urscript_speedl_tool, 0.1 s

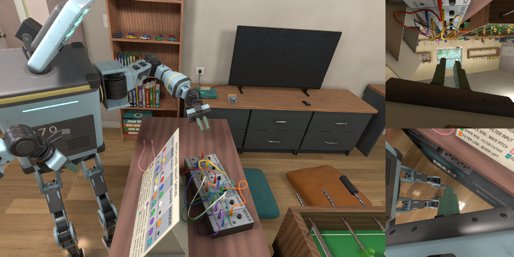R -376 596 610, 33 85 41, 77 0 -63, 0. L 95 595 901, 28 28 -92, 94 -27 21, 17. Base. Camera 781, 4 55 83, 100 -7 0

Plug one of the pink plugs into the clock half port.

speedl(in_tool([0.000, 0.000, 0.000, 0.00, 0.00, 0.00]), a=5) # right
rq_move(254) # right
speedl(in_tool([0.030, 0.084, -0.049, -0.54, 0.13, -1.56]), a=5) # left
rq_move(171) # left
set_base([0.000, 0.000, 0.00])
